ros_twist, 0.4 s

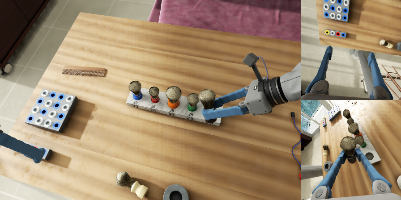R 555 -419 118, 22 72 -66, 72 -58 -39, 30. L 518 81 223, 0 0 -100, -46 -89 0, 124. Camera 298 -256 718, 48 0 -88, -18 -98 -10

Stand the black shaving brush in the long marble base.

right_twist: {linear: {x: 0.046, y: -0.060, z: -0.060}, angular: {x: 0.22, y: -0.90, z: 0.22}}
right_gripper: {position: 0.000}
left_twist: {linear: {x: 0.000, y: 0.000, z: 0.000}, angular: {x: 0.00, y: 0.00, z: 0.00}}
left_gripper: {position: 0.124}
